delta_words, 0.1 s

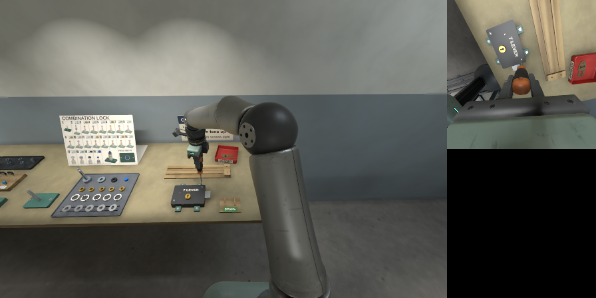R -109 534 525, -2 100 0, 21 0 98, 31. Camera 750, 0 65 76, 100 0 0

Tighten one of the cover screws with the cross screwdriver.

R away 1 ccw 29 close 9
